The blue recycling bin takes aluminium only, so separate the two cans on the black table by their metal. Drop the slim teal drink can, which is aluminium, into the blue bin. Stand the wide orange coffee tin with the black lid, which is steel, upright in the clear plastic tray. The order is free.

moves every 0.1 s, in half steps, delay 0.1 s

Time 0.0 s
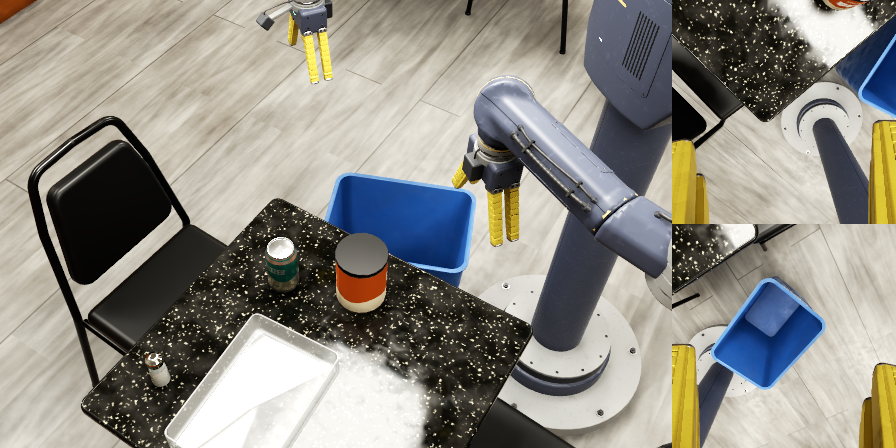C551 R485760579500600500465500594110e526710654 L562752467500600500464500593110e617703401

hold
R497504490498496502500
R495512473496492503500
R492526451493484507500
R487538428491474509500
R483546411486468512500
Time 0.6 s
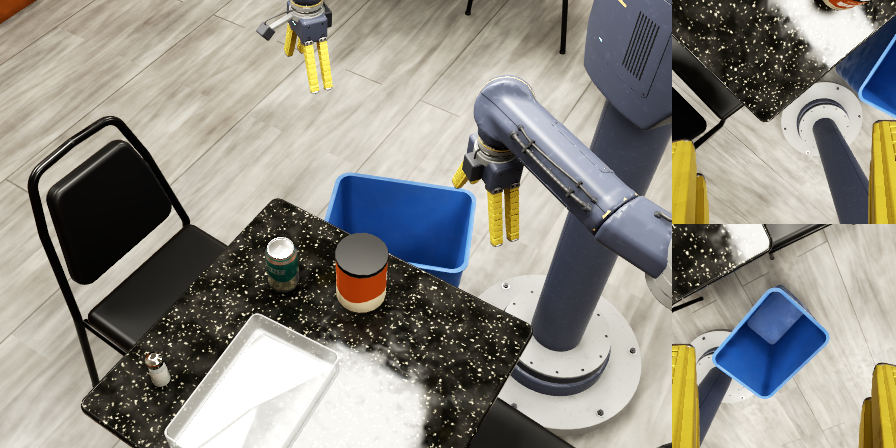C551 R483764571497600496457502590110e525713651 L562752467500600500464500593110e617703401

R482548403484466514500
R484550401484466514500
R483550399484466514500
R483552399484466514500
R482550401484466516500
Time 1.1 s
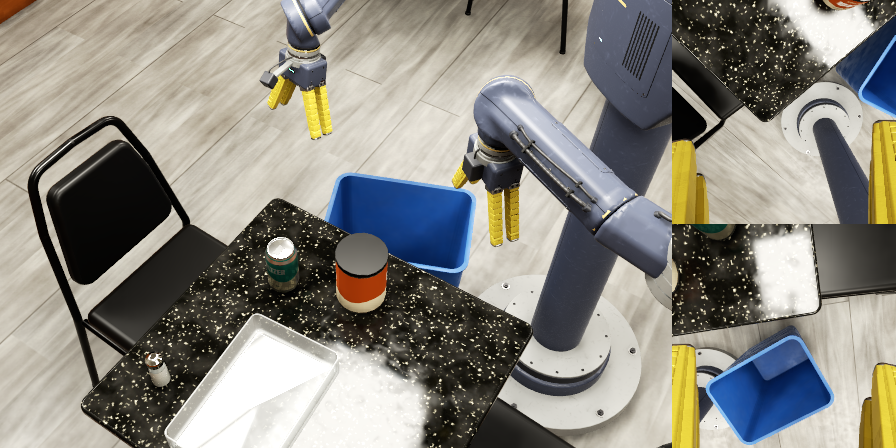C551 R479776546490598482431507572110e522728636 L562752467500600500464500593110e617703401

R482550401484466516500
R482552401482464516500
R484554403482464514500
R484556405484466516500
R483556409484468516500
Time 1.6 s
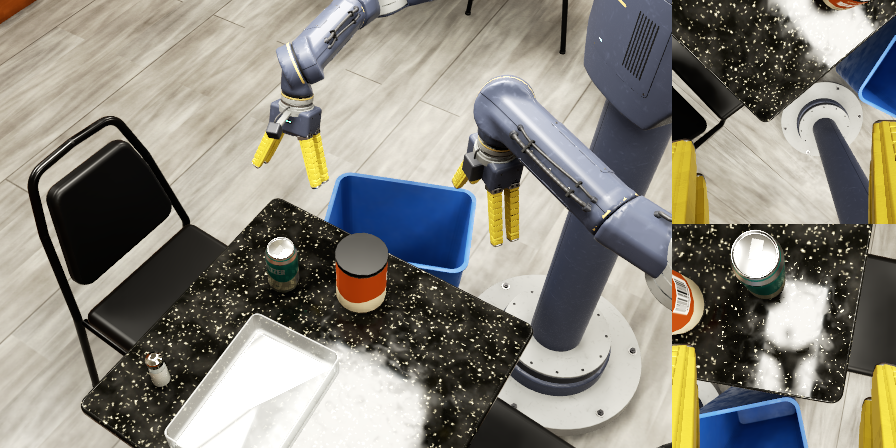C551 R474790521488593464412506546110e523743619 L562752467500600500464500593110e617703401

R485558415484468514500
R486550434486474512500
R492538453491482509500
R495522475493490507500
hold
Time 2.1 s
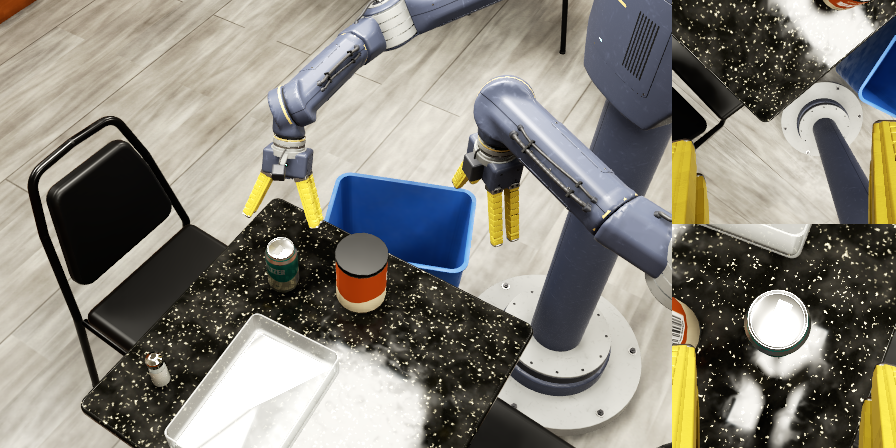C551 R471802503489587452403501524110e527754603 L562752467500600500464500593110e617703401

R498502500
hold
hold
R501508494
R500522484
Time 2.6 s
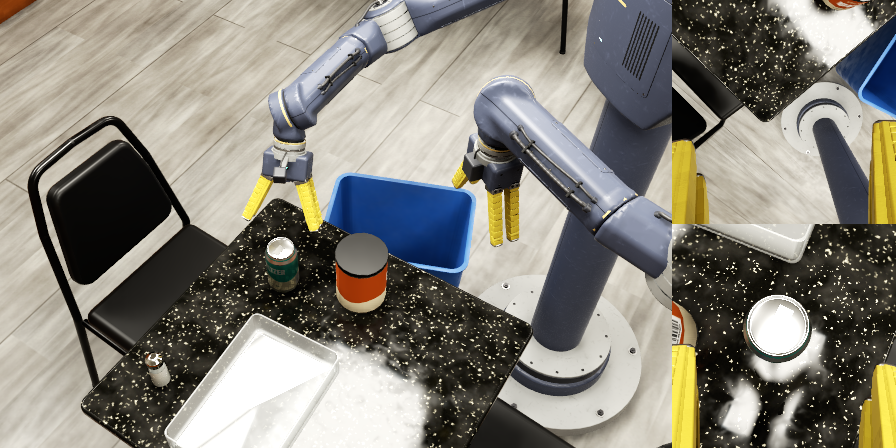C551 R471803503488586451403500524110e528755602 L562752467500600500464500593110e617703401

R500540470
R499556462
R497560461
R494556467
R493544475
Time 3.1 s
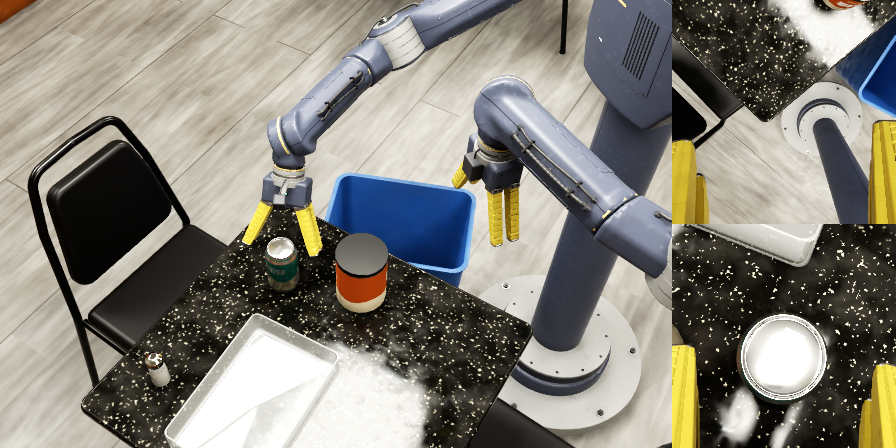C551 R470815495489587451403500523110e531758592 L562752467500600500464500593110e617703401

R496534481
R498520488
hold
R498502498
hold
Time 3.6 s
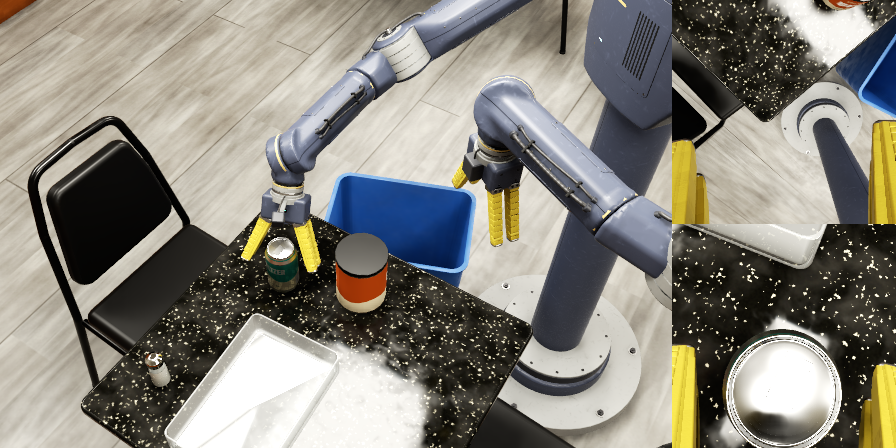C551 R470821491488586451403500524110e533760584 L562752467500600500464500593110e617703401

R500500500500500500460
R500500500500500500460
R500500500500500500460
hold
hold
R500500502500500500460
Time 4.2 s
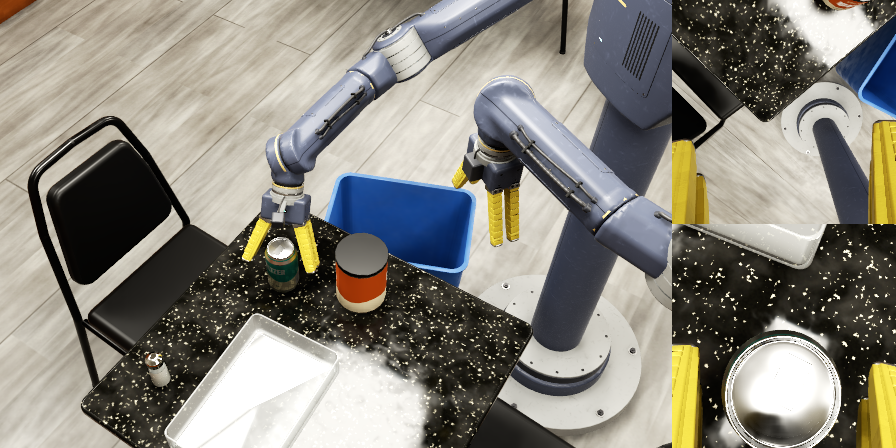C551 R470821491488586451403500524102e533760584 L562752467500600500464500593110e617703401

R500500500500500500468
hold
hold
hold
hold
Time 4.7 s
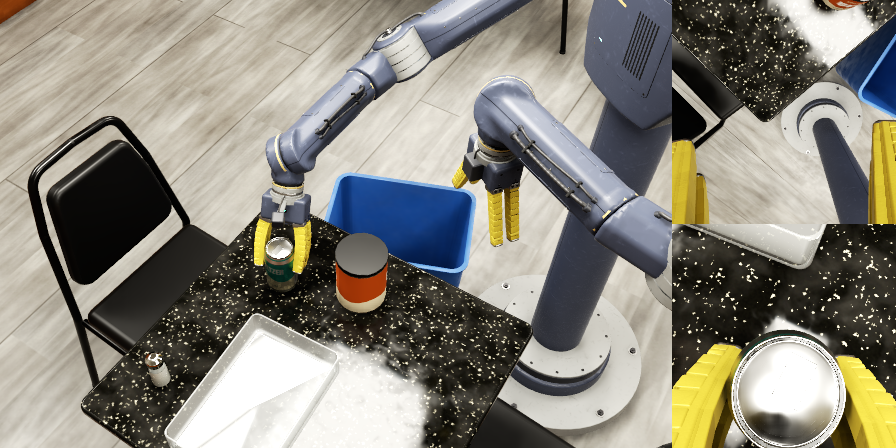C551 R470821491488586451403500524060e533760584 L562752467500600500464500593110e617703401

R500500500500500500496
hold
hold
R500482500
R500458502500502500500
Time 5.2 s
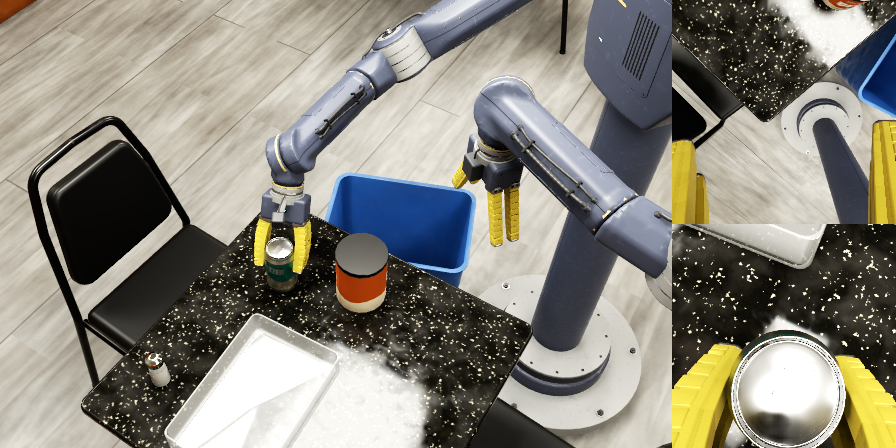C551 R470821491488587451403500524060e533760584 L562752467500600500464500593110e617703401

R503428506
R508412515500504498500
R527422544500504498500
R545448574500504498500
R557478594
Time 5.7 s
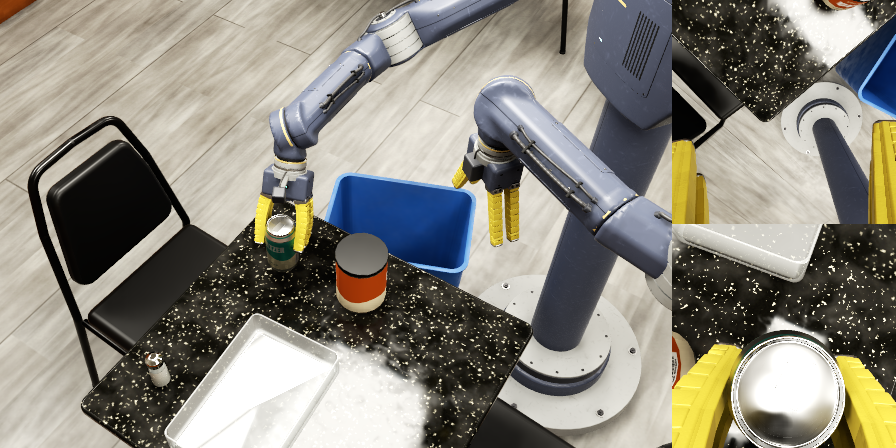C551 R472804495486587452404500527060e529755595 L562752467500600500464500593110e617704401

R560496598500502498500
R562506601500502498500
R564512601500502498500
R564518601501502496500
R562524599501502496500
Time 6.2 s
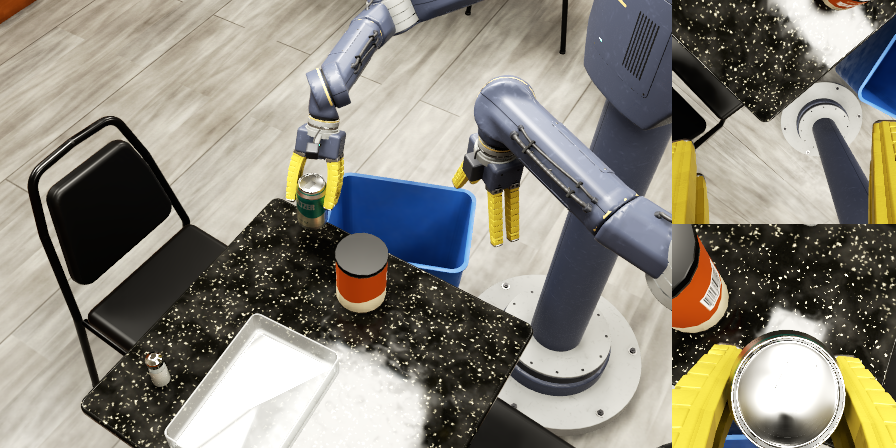C551 R487802520484586452405499530060e532760627 L562752467500600500464500593110e617704400

R560532598500504498500
R558540596
R559548592500504498500
R555554590 L498502500
R554562583500504498500 L492510503499504504500
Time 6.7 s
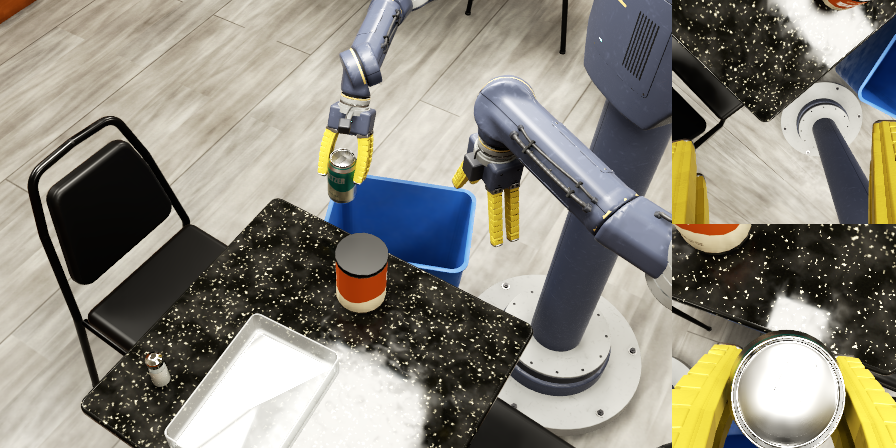C551 R503811545483586453406500533060e543763654 L562752467500600500464500593110e617704401

R550568581500504500500 L483522508499510510500
R547576577500504500500 L470538512500516518500
R543582572500504500500 L458550515499520524500
R540588566500504498500 L451558518498522528500
R537592559502504500500 L449562520498524530500
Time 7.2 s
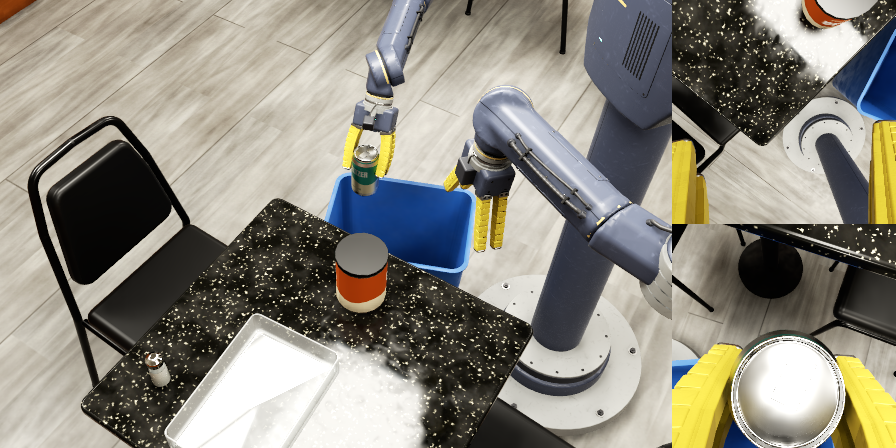C551 R516829565482586453407500537060e558766673 L556760469489599500475497597110e616709401

R533596555502504500500 L449564520498526532500
R532600550500504500500 L447564519498526532500
R528604548500504500500 L447562519500526532500
R527606544500504500500 L447562519500526532500e512570504
R525606540500504500500 L447562517500526532500
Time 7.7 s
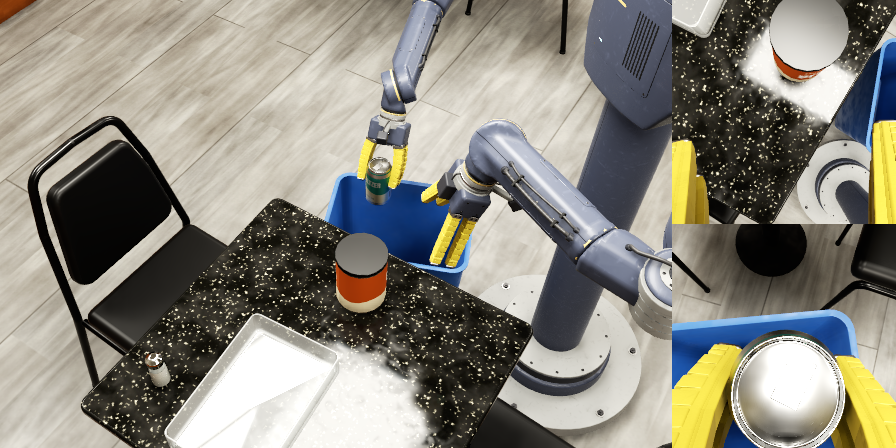C551 R525854579481587454408501540060e570772679 L543776474464593504498495600110e615722402

R523606537500504502500 L447562519498526532500
R522602535502504502500 L449560518498524532500
R522594533502504500500 L456554517500522528500
R517574526 L466542512501516522500
R512550520500502500500 L475528507500510516500
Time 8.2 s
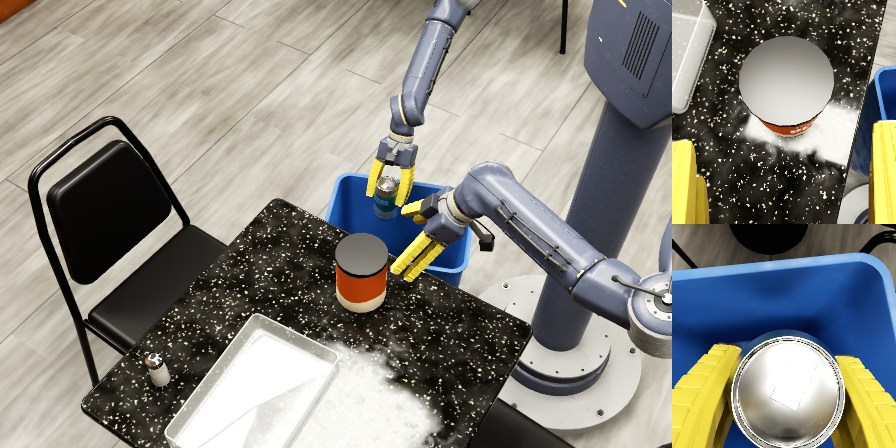C551 R531881589479587455409501542060e578781677 L530791479443581514521498598110e618738404

R505524509 L488514502499506510500
hold
hold
hold
R498500500500500500540 L490510503
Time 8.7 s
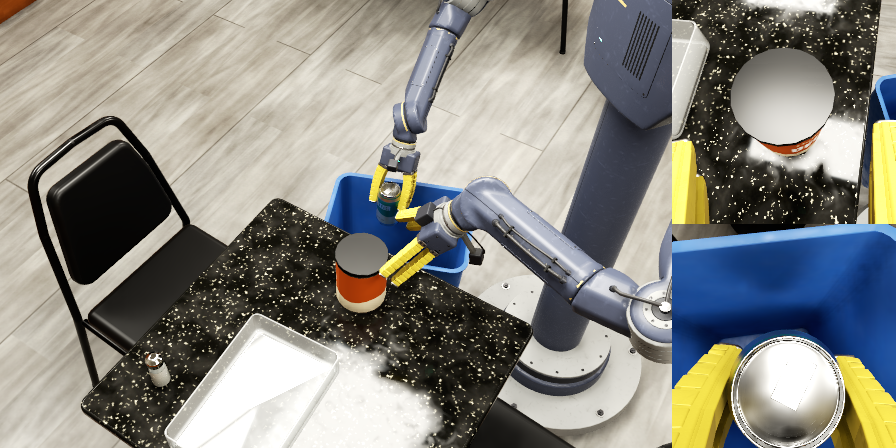C551 R532888591479587455410500543060e580783675 L527795480438577517527500596110e620743405

R500500500500500500540 L481524506502500500500
R500500500500500500540 L468540510
R500496500500500500540 L462550511
R498482500500500500540 L458552513
R500460500500500500540 L462548511
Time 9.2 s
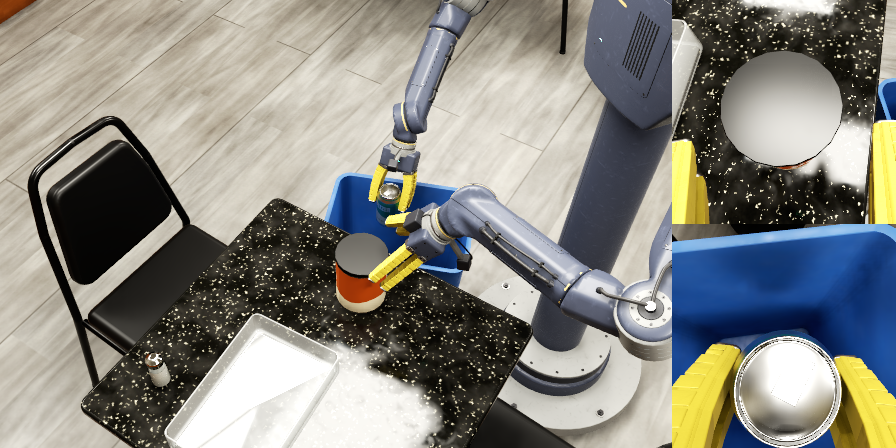C551 R532888591479587455410500543068e580783675 L521803482438577517527500596110e616747409

R500432500500500500529 L471538508
R500412500 L479528507
R500402500 L483520504
R502404500 L487518504
R500424500 L492512501
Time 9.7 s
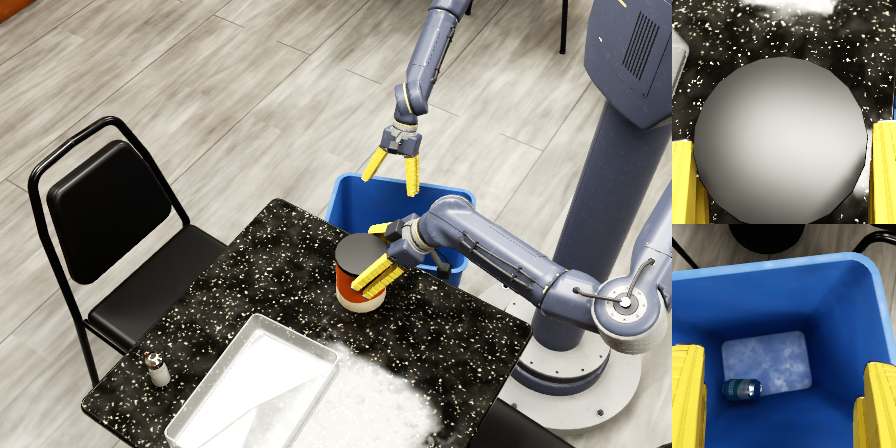C551 R532870591478587455410500543106e579774683 L513812484438577518527500596110e612753415

R500450500 Le496496501
R500476498
hold
hold
hold
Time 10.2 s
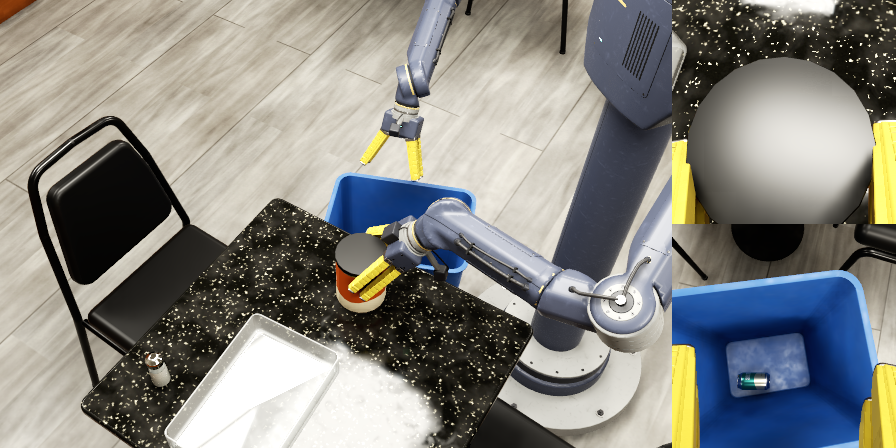C551 R532858591479587455410500543110e578768688 L512813484438576517526500596110e611753415

L500500500500500500476
hold
hold
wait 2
L500498502
hold
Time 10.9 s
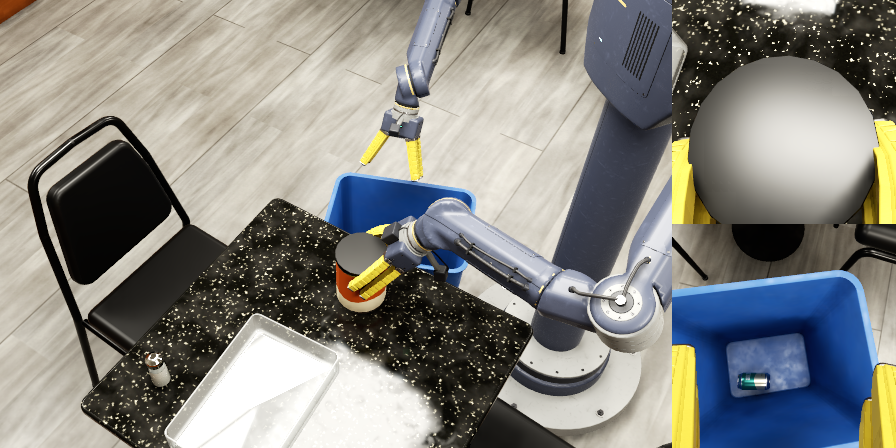C551 R532858591479587455410500543110e578768688 L512813484438577517526500596099e611753415

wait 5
L500496500
hold
L500496500
hold
hold
L500480500500496500500
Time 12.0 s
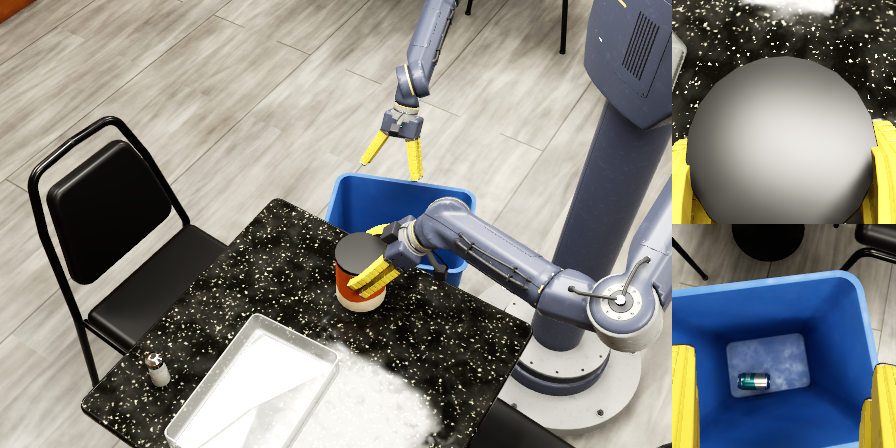C551 R532858591479587455410500543110e578768688 L512813484438577517526500596098e610752415

L500458500500492500500
L498430498500488500500
L497410494500484500500
L486398480500478500500
L472404466500474500500
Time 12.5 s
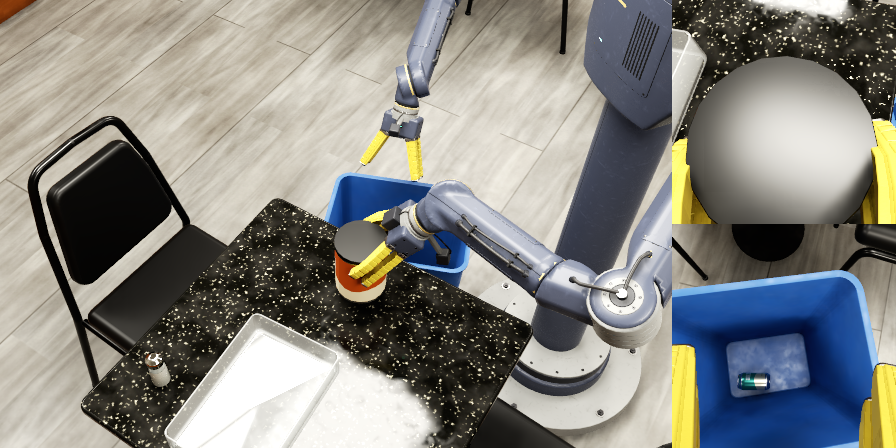C551 R532858591479587455410500543110e578768688 L512801484437577512518500598098e608746414

L453428446500474500500e474436497
L441454428500474500500e478448499
L432480417500476502500e483472504
L430500414500478502500
L430512414500480502500e480490514
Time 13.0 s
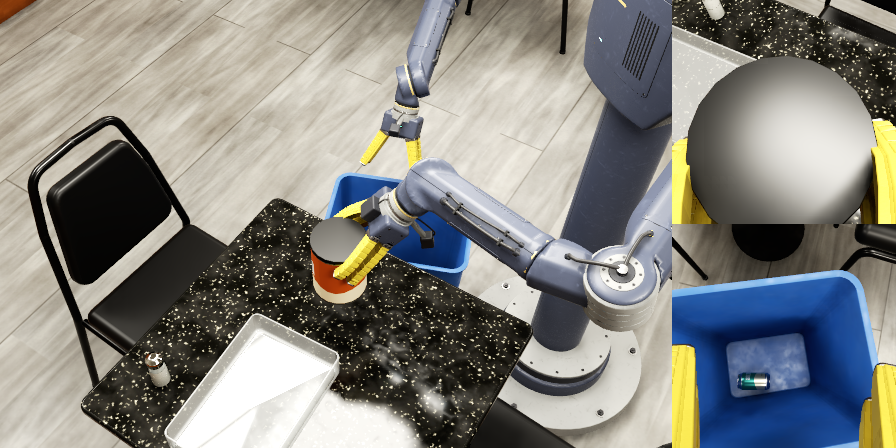C551 R532858591479587455410500543110e578768688 L500785469436577498496499600098e602733414

L432514415498480502500e474484517
L432512415498480502500
L432514415500480500500
L430514414500480500500e461488533
L432514417498480502500e456488541
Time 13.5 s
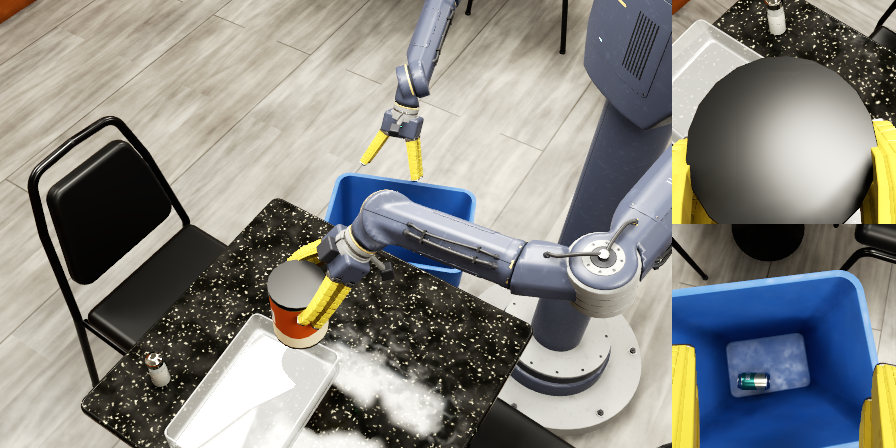C551 R532858591479587455410500543110e578768688 L481789447438577487478499598098e596731419

L434512419498480502500
L441514426498482502500
L455510444498486502500
L470506464498492502500
L486500482
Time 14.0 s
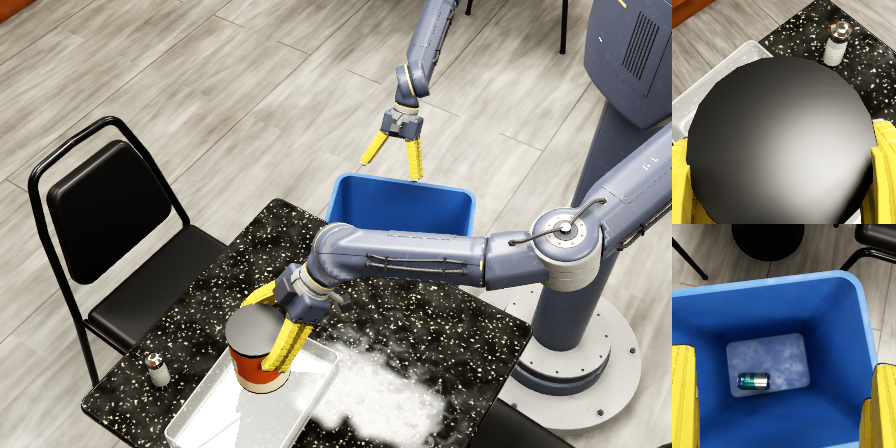C551 R532858591479587455410500543110e578768688 L465793427440577477463499593098e585731431

L497498494500498500500
L500498500
hold
hold
hold
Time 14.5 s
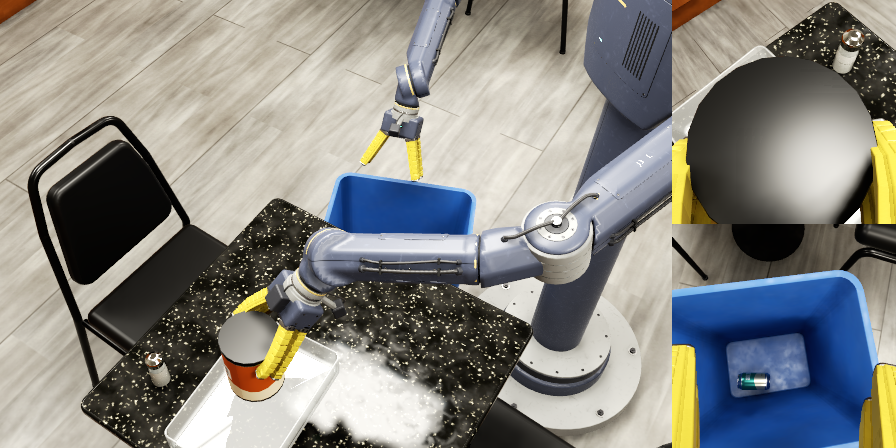C551 R532858591479587455410500543110e578768688 L463793425441577475461500592098e583731433

hold
hold
L500500500
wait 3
L502516502
L502536502
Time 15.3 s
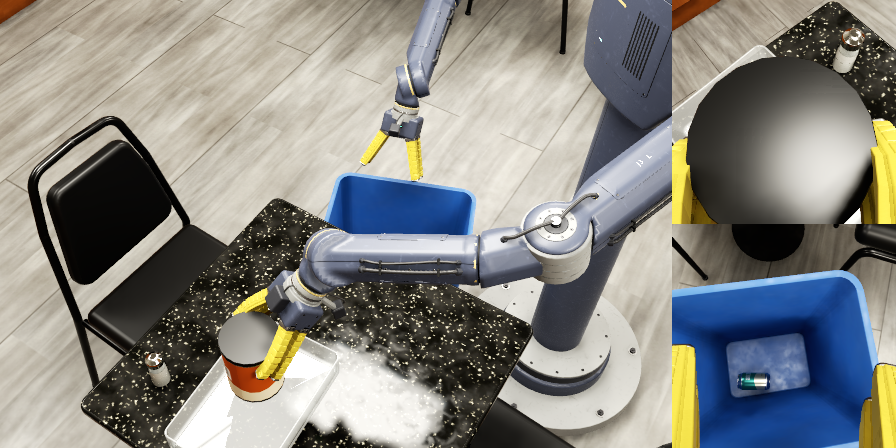C551 R532858591479587455410500543110e578768688 L463794425441577475461500592098e583732434

L502560502
L500568500
L500560500
L500542500
L502526500498500502500
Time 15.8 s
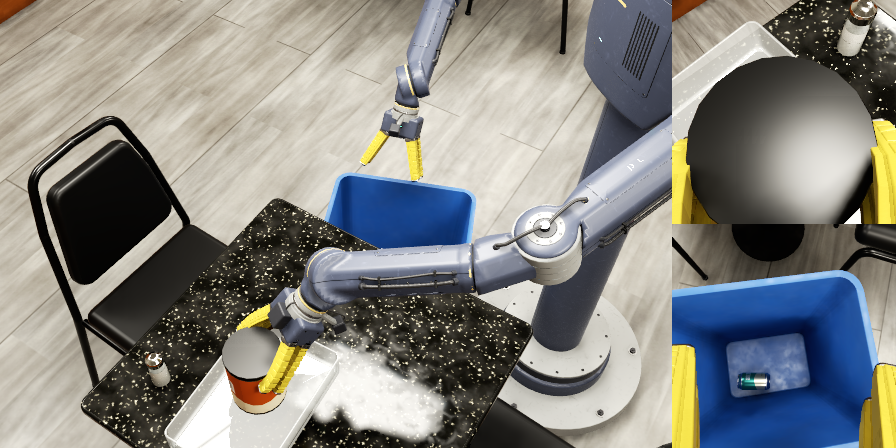C551 R532858591479587455410500543110e578768688 L463808425441577475461500592098e582740439

L502522502
hold
L500500500
hold
hold
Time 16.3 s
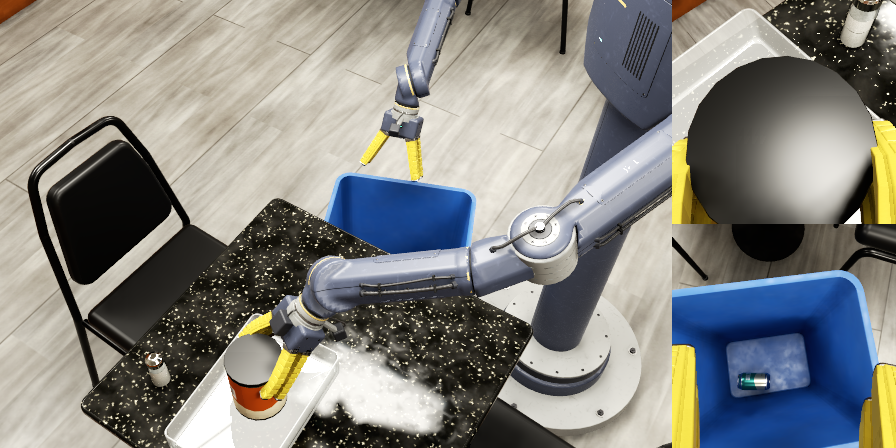C551 R532858591479587455410500543110e578768688 L463812425440576475461500592098e581742441

L500500498500500500510
hold
L500500500
hold
hold
hold
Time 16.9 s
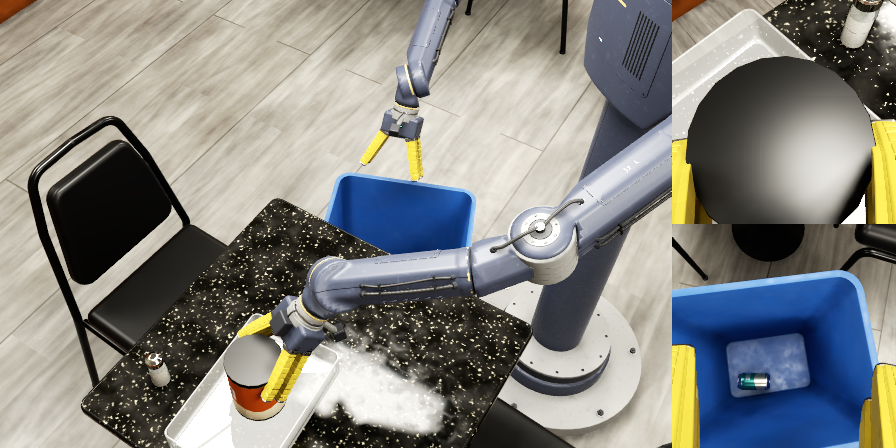C551 R532858591479587455410500543110e578768688 L463812425440576475461500592110e581742441

L504496502
L513484506
L525468509
L536450515
L546436520
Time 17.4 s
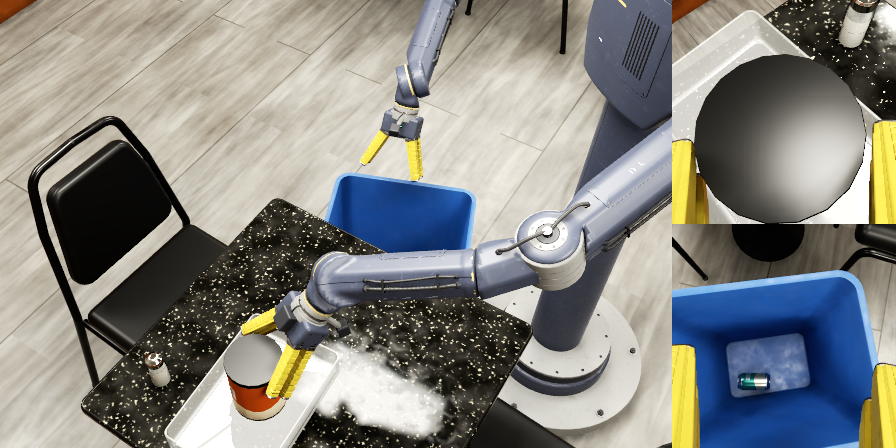C551 R532858591479587455410500543110e578768688 L466809426440576475461500592110e584740435

L550424520e540456437
L548424520
L542428517
L534442514
L523458511
